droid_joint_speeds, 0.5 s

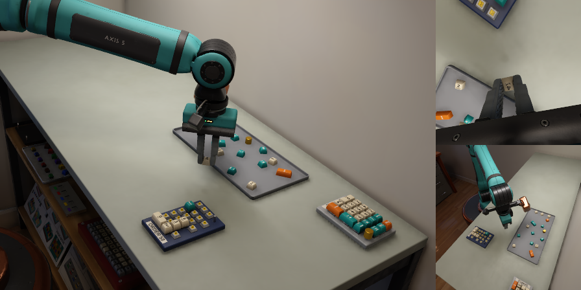R joints 34 6 96 0 78 -88, 607 -360 74, 1 0 -100, -81 58 0, 17. Camera 138 -1164 658, 45 73 -51, 87 -48 8

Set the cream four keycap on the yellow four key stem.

[0.30, -0.07, 0.11, 0.00, -0.04, 0.85, 1.00]
